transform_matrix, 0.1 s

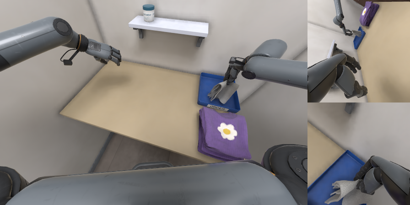R 522 -435 135, -10 4 -99, 93 -36 -11, 0, tips 7 35 122, 23 46 123, 6 55 127, -13 48 121. L 632 184 206, 52 -10 -85, 13 99 -3, 52, tips 17 -12 124, 27 -81 124, 6 -81 124, -16 -81 121. Base. Head -4 55. Camera 122 -5 538, 57 -4 -82, -7 -100 0
right matrix: 0.365 0.925 -0.104 0.522 0.931 -0.362 0.044 -0.435 0.003 -0.113 -0.994 0.135; gripper: 0.000; thumb: 0.007 0.035 0.122; index: 0.023 0.046 0.123; middle: 0.006 0.055 0.127; ring: -0.013 0.048 0.121
left matrix: -0.842 0.130 0.524 0.632 0.093 0.991 -0.097 0.184 -0.531 -0.033 -0.846 0.206; gripper: 0.052; thumb: 0.017 -0.012 0.124; index: 0.027 -0.081 0.124; middle: 0.006 -0.081 0.124; ring: -0.016 -0.081 0.121
base: 0.000 0.000 0.000
head: -0.070 0.958

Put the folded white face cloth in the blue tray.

right matrix: 0.364 0.924 -0.113 0.533 0.931 -0.362 0.044 -0.438 0.000 -0.121 -0.993 0.123; thumb: 0.022 0.076 0.102; index: 0.022 0.026 0.112; middle: 0.006 0.037 0.117; ring: -0.012 0.042 0.118
left matrix: -0.842 0.130 0.524 0.632 0.093 0.991 -0.097 0.185 -0.531 -0.033 -0.847 0.206; gripper: 0.053; index: 0.027 -0.082 0.124
